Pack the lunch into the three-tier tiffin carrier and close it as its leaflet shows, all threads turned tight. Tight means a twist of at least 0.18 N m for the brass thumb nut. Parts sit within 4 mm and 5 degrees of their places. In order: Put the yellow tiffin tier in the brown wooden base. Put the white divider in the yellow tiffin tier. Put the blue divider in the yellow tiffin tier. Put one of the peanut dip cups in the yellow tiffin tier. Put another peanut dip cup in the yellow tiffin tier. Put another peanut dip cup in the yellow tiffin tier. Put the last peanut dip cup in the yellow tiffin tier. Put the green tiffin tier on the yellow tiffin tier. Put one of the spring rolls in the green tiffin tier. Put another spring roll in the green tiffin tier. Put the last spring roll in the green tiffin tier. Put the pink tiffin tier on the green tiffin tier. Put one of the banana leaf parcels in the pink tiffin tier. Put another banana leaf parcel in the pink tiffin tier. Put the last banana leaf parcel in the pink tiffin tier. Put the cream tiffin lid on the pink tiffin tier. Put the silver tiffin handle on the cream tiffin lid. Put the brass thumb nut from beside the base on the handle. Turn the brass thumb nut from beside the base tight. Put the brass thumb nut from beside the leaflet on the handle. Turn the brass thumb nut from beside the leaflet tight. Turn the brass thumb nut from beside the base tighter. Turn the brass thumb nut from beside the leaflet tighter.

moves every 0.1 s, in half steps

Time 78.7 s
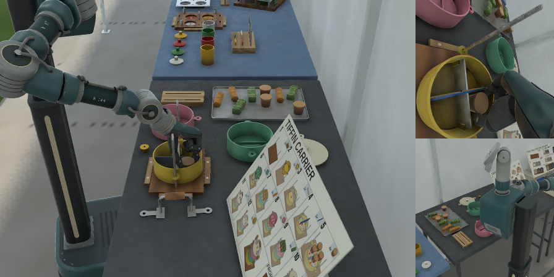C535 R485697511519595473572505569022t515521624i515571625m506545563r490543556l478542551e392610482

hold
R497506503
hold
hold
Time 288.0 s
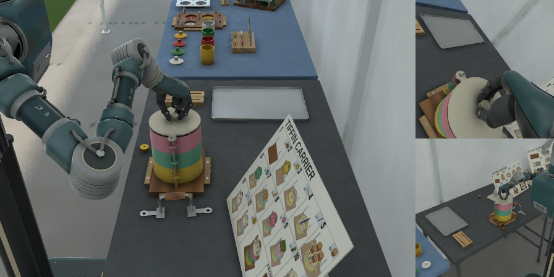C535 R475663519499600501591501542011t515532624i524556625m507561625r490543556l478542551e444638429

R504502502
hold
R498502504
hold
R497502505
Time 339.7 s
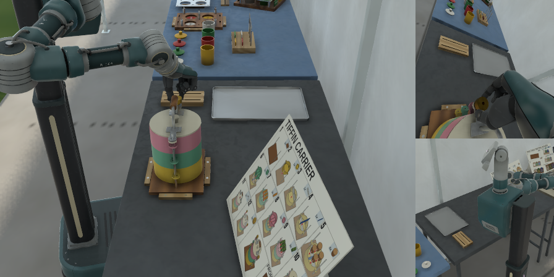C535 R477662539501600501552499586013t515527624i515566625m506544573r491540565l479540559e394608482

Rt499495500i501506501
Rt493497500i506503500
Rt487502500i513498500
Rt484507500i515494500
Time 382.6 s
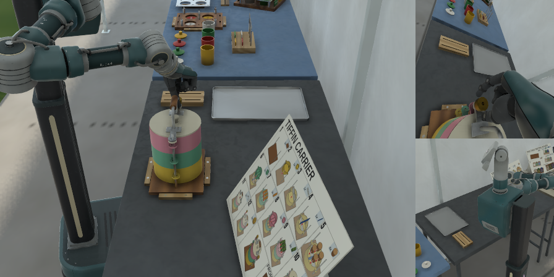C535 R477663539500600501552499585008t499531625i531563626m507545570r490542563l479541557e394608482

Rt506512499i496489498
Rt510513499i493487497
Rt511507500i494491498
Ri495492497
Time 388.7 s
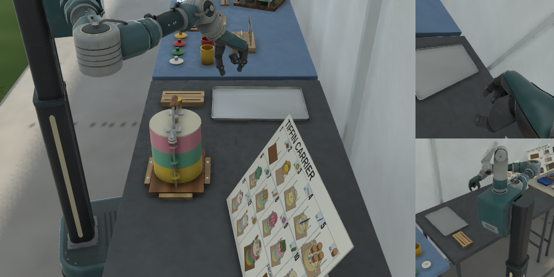C535 R517650559501600501592499540024t515520624i515574625m506544575r490540566l479539560e440600484

R564526482500538497500
R559532471500536497500
R559538461499536498500
R556544452499538498500e528500511
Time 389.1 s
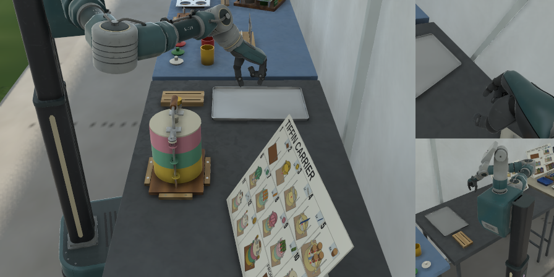C535 R531658552501600501599499513024t515520624i515574625m506544575r490540566l479539560e449600487

R554550446499538498500e525502511
R550552439499536498500e522504510
R548556433499536498500e520510512
R548556430497536497500e524510513
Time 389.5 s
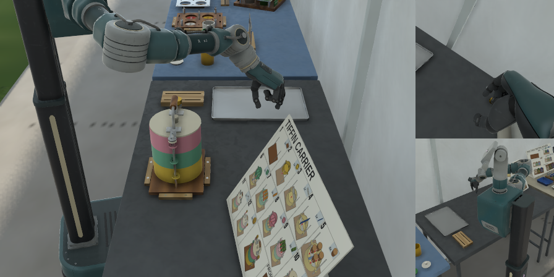C535 R543670538501600500599499486024t515520624i515574625m506544575r490540566l479539560e454601490

R550556432497536497500e528514518
R550556432499536498500e534512521
R548556433500536497500
R550556432500536497500
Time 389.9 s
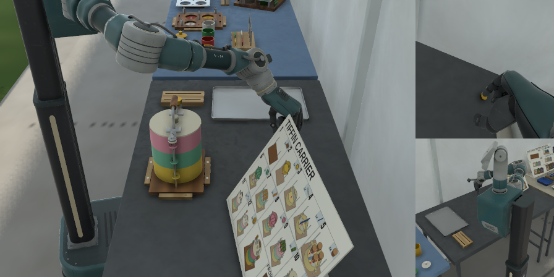C535 R554683523502600500592498460024t515520624i515574625m506544575r490540566l479539560e461604494

R548556430499536498500
R546554434499534498500
R543550440499532498500
R535540449499526498500
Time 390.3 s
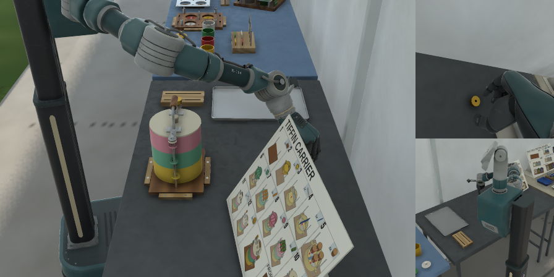C535 R565695509501600500579499439024t515520624i515574625m506544575r490540566l479539560e470610502

R524528464499520498500
R511514482499512498500
R502504496
hold
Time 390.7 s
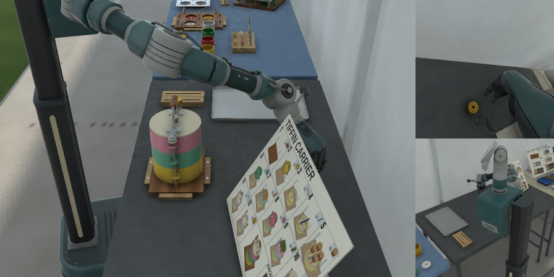C535 R568698505502600499574498433024t515520624i515574625m506544575r490540566l479539560e474613507

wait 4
R496498501
hold
R496496501
hold
hold
R500510503t500498500i500502500e510504512
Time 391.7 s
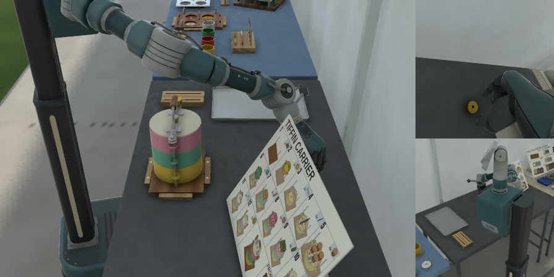C535 R568698505502600499574498433024t515520624i515574625m506544575r490540566l479539560e474613507

R500524503503500500500
R501532504506500500500t500499500
R498536504
R497532503
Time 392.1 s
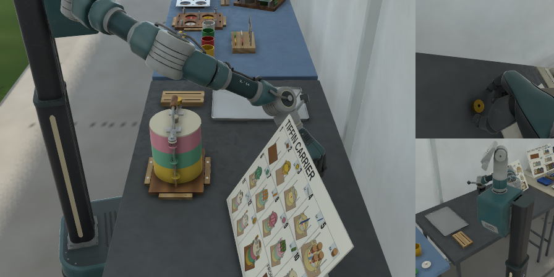C535 R568705505501600502574500433026t515518624i515576625m506544575r490540566l479539560e476616510

R497524503
R496512501
R496502501
hold
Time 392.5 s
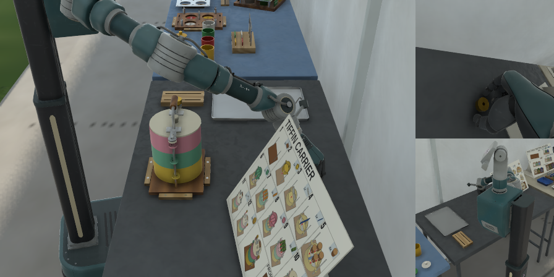C535 R568708505501600502574500433026t515518624i515576625m506544575r490540566l479539560e477618511

hold
Rt500505500i500495500
hold
Rt500505500i500495500
Rt500504500i500494500
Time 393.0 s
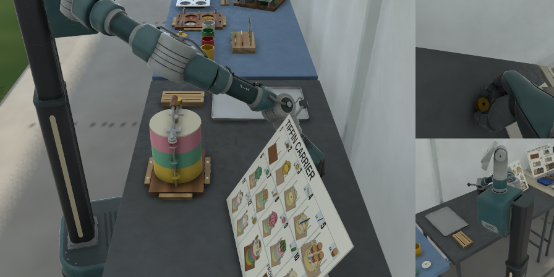C535 R568708505501600502574500433019t515523624i515571626m506544574r490540566l479539560e477618511

Rt500504500
Ri500494500
Rt500504500i500494500
Rt500504500i500494500
Rt500502500i500496499
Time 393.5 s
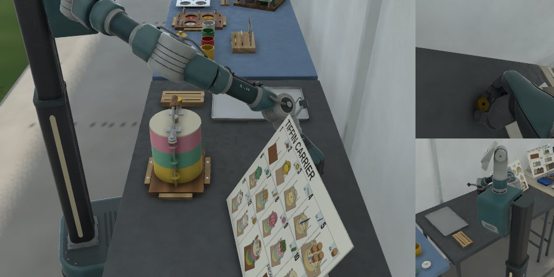C535 R568708505502600502574500433013t515527625i515566626m506544574r490540566l479539560e477618511

Rt501508498i501491497m500500498r500500499l500500499
Rt501514496i502486495m500500497r500500497l500500497
Rt501516495i502485495l501500497
R497490503t501517495i502484495m500500497r500500497
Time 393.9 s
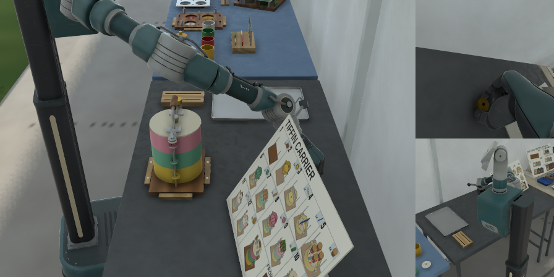C535 R568708505501600502574500433011t515527624i515564625m506544572r490540564l479539557e477618511

R497476503m500500497r500500497l501501498
R494460502500498500500m500500497l500500498
R488450505500496500500m500500497r500500497l500500498
R478436511500494500500m500500497r500500497l500500498e477464467
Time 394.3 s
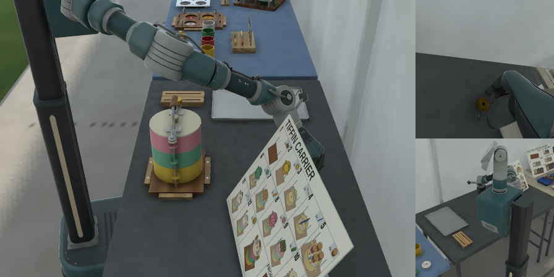C535 R567701506502600502575500434011t515528624i515564625m506544569r490540561l479540555e474614507

R469420516500492500500e468456459
R463408518500490500500m500500497r500501497l500501498e460458456
R462402520501488502500e457462458
R460402521501488502500m500500497l500501498
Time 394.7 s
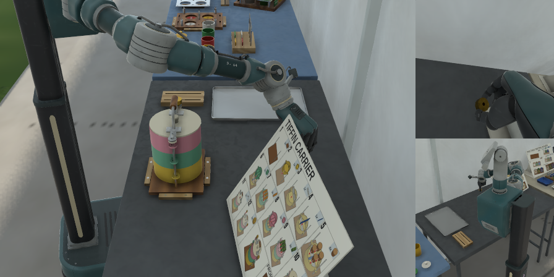C535 R560683509502600502580500440011t515528624i515564625m506544565r490541558l478540552e465605497

R461402522501488502500
R459402519501486502500m500501498r500501499l500501499
R458402515501486502500
R451404507501486502500
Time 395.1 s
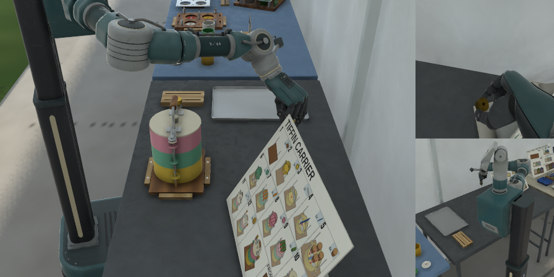C535 R552662513502600502585500448011t515528624i515564625m506545563r490542557l478541551e454600490

R445408500501484502500t500516496r499502499
R436418483501484502500
R429430466500482503500
R427450452500482503500
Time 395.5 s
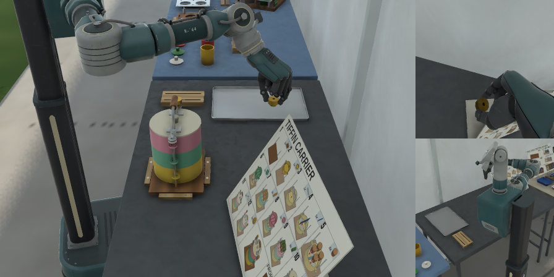C535 R539645509501600502591500459012t515528624i515564625m506545563r490543556l478542551e440600484

R430474442501484502500
R441490446501488502500
R459498458501492502500
R478502477
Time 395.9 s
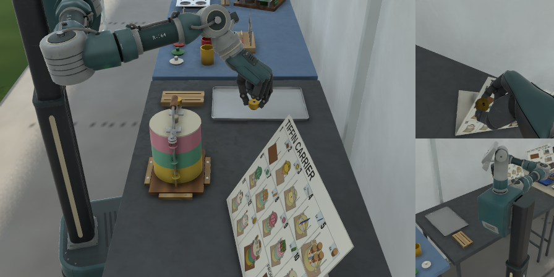C535 R527641498500600502595500467012t515528624i515564625m506545563r489543556l478542551e424602480

R491502492
hold
hold
hold
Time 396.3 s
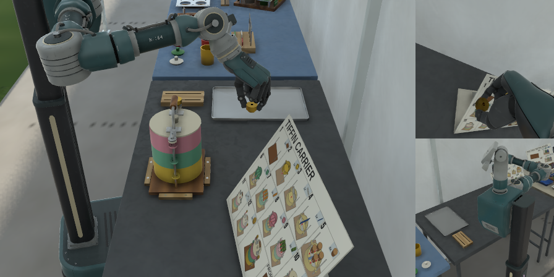C535 R526642496500600502595501468012t515528624i515564625m506545563r489543556l478542551e423602480

B497501500
B486504501
B472508501
B459512502
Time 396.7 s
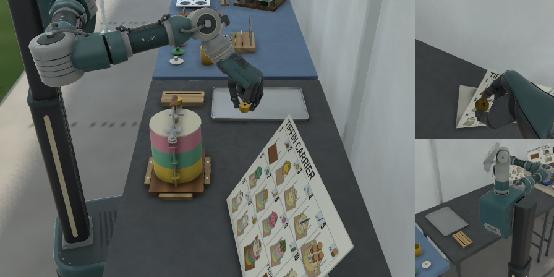C535 R519642497500600502595501468012t515528624i515564625m506545563r489543556l478542551e417603480

B451515502
B447516502
B450515502
B457512502
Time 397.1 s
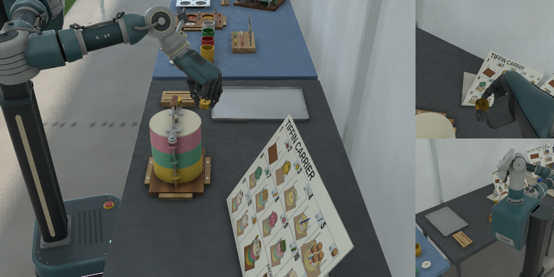C535 R495641500500600502595500468012t515528624i515564625m506545563r489543556l478542551e395602482

B469509502
B484505501
hold
hold
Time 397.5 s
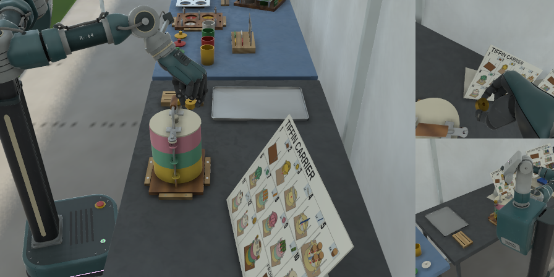C535 R489642500500600503595501468012t515528624i515564625m506545563r489543556l478542551e387602483

hold
hold
hold
hold
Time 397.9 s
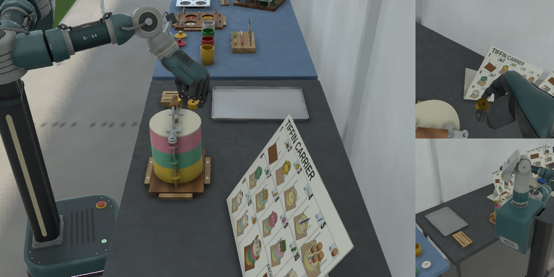C535 R490642500500600502595501469012t515528624i515564625m506545563r489543556l478542551e387602483

hold
hold
R483508499500496500500
R466516494499490498500
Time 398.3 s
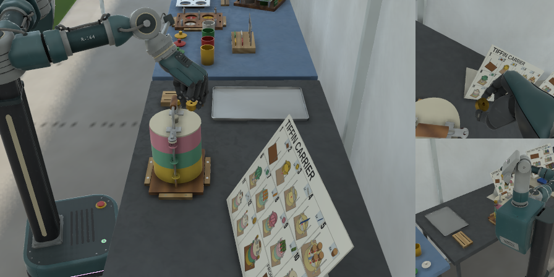C535 R488643500500600502596501471012t515528624i515564625m506545563r489543556l478542551e386603482

R447528490499486498500
R438534489500484497500
R447530490502484499500
R464520494500488500500
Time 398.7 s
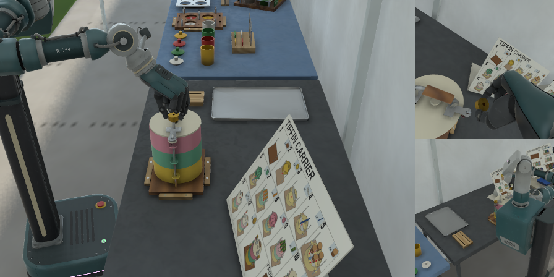C535 R477650497501600502598499481012t515528624i515564625m506545563r489543556l478542551e373604482

R480510498
hold
hold
hold
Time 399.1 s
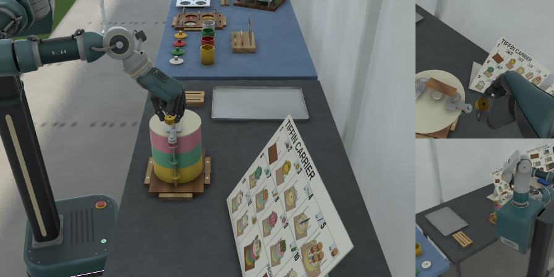C535 R476651497501600502598499483012t515528624i515564625m506545563r489543556l478542551e370604482

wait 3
R500500503
hold
hold
R498498501
hold
hold
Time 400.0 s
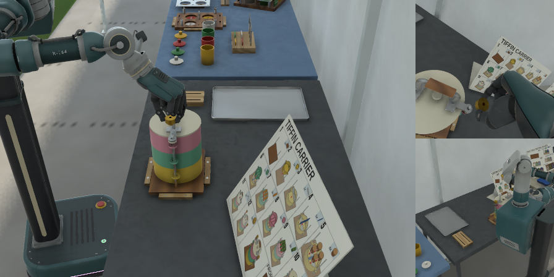C535 R476651497501600502598499482012t515528624i515564625m506545563r489543556l478542551e370604482

R500508506
R501518507
R501524507e503506500
R501522504
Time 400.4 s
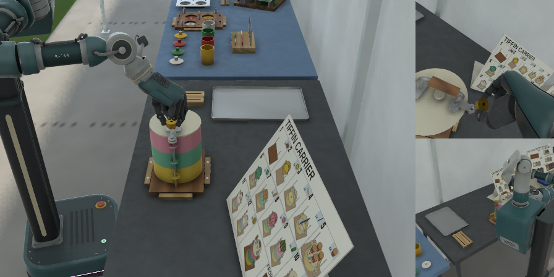C535 R477655498501600502598499482012t515528624i515564625m506545563r489543556l478542551e371604482

R500518503
R497516503
R497510503
hold
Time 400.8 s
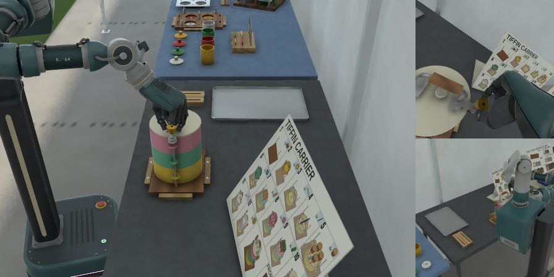C535 R477658498501600502598499482012t515528624i515564625m506545563r489543556l478542551e371605482

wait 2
R498500501
R498504501
R498508501
R498510504
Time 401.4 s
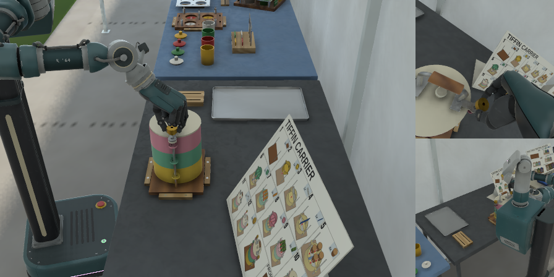C535 R477659498501600502598499482012t515528624i515564625m506545563r489543556l478542551e371604482

R498510504
R500510503
R498510501
R498510501
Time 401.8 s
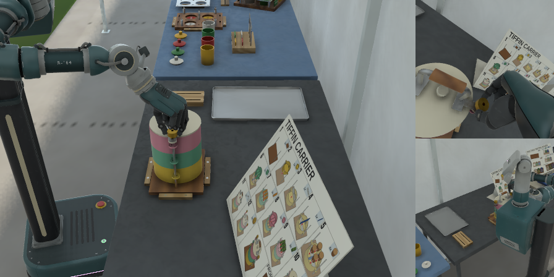C535 R477662498501600502598499482012t515528624i515564625m506545563r489543556l478542551e372604482

R497506503
R498498501
R498498501
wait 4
Rt501512497i502488497
Rt500502499i500498499m500500502r500500501l500500501
Rt500495500i500505500r500499502l500499502
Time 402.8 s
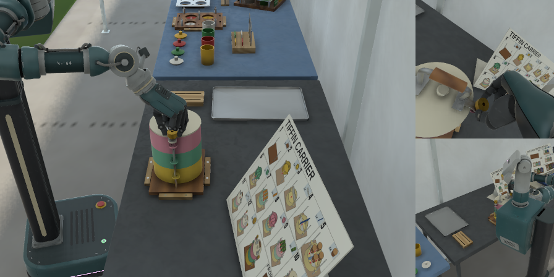C535 R477662498501600502598499482012t515528624i515564626m506545563r489543556l478542551e372604482

Rt497496500i503504500m500500503r500499503
Rt491499500i509501500m500500503l501499502
Rt486504500i514496500r500500502l501500502
Rt485507500i513493500m500500502
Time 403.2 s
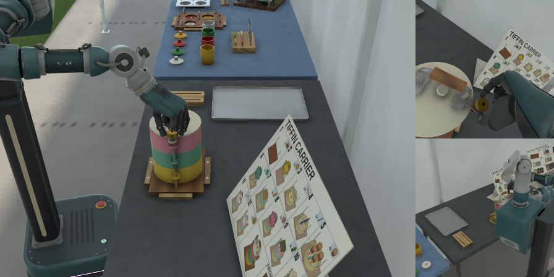C535 R477662498501600502598499482016t507525624i523567626m506545567r490542559l478541554e372604482

Rt492508500i508492500r500500501
Rt501510500i500490499m500500501r500500501l500500501
Rt508513499i494488497m500500501
Rt510512499i492488496
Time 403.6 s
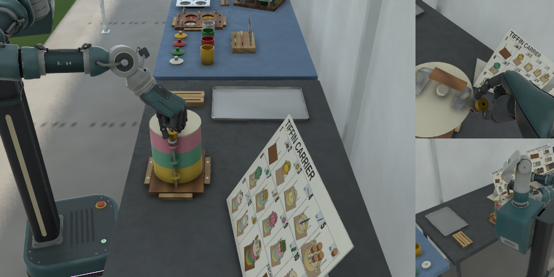C535 R477662498501600502598499482002t500534625i530557625m506545568r490542560l478541555e372604482

Rt511508499i494492497r500500501
Rm500500501l501500501
Rt512507499i495492497
Rt512508498i494492496
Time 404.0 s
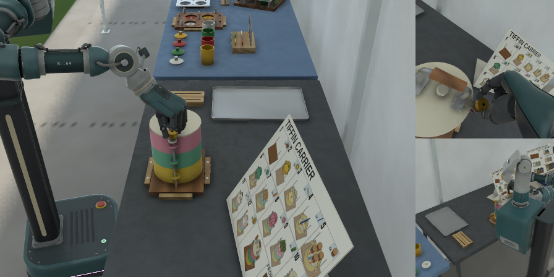C535 R477662498501600502598499482005t503532625i527559626m506545569r490542561l478541556e372604482

Rt512509497i493492496
Rt512510497i494491496
Rt512512496i495490496
Ri496489496
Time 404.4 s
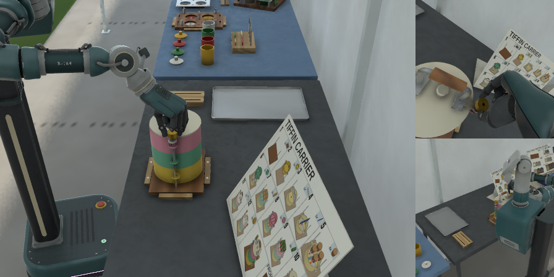C535 R477662498501600502598499482010t510528625i519563626m506545569r490542561l479541556e372604482

hold
Rt502498500i497502500
Rt501495500i499505500
Rt499496500i501505500
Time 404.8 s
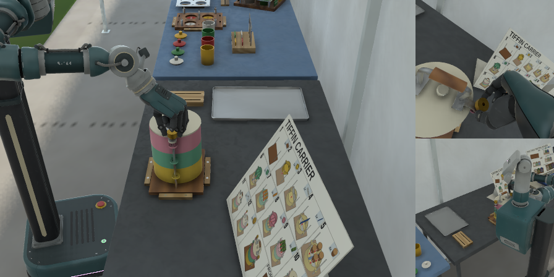C535 R477662498501600502598499482014t514526625i515566626m506545569r490542561l479541556e372604482

Rt494498500i506502500
Rt488503500i512498500
Rt485507500i514493500
Rt489508500i511492500
